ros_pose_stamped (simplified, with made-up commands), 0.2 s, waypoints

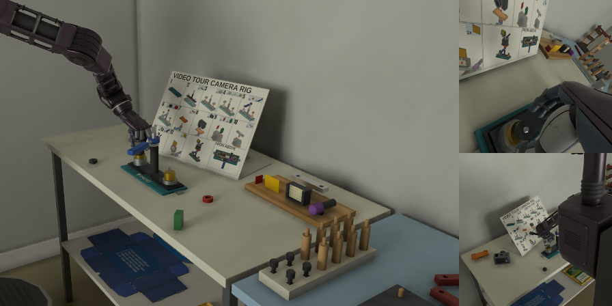R 535 -217 82, 0 -1 -100, 45 -89 0, 44, tips 12 11 104, 20 68 105, 5 67 105, -8 34 55, -18 33 49. Base. Camera -222 -1622 636, 59 73 -34, 79 -62 3
pose: {position: {x: 0.5351, y: -0.2171, z: 0.0820}, orientation: {x: 0.972, y: 0.233, z: 0.000, w: 0.003}}
gripper: {position: 0.0441}
thumb: {thumb_x: 0.0125, thumb_y: 0.0109, thumb_z: 0.1045}
index: {index_x: 0.0198, index_y: 0.0677, index_z: 0.1052}
middle: {middle_x: 0.0053, middle_y: 0.0674, middle_z: 0.1049}
ring: {ring_x: -0.0081, ring_y: 0.0337, ring_z: 0.0555}
little: {little_x: -0.0183, little_y: 0.0331, little_z: 0.0487}
base: {forward: 0.0000, left: 0.0000, turn_left: 0.000}

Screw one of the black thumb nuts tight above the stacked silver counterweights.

pose: {position: {x: 0.5340, y: -0.2173, z: 0.0870}, orientation: {x: 0.971, y: 0.238, z: -0.002, w: 0.001}}
gripper: {position: 0.0449}
thumb: {thumb_x: 0.0125, thumb_y: 0.0079, thumb_z: 0.1055}
index: {index_x: 0.0188, index_y: 0.0717, index_z: 0.1062}
middle: {middle_x: 0.0053, middle_y: 0.0624, middle_z: 0.1029}
ring: {ring_x: -0.0081, ring_y: 0.0335, ring_z: 0.0540}
little: {little_x: -0.0182, little_y: 0.0331, little_z: 0.0500}
base: {forward: -0.0001, left: 0.0004, turn_left: 0.000}
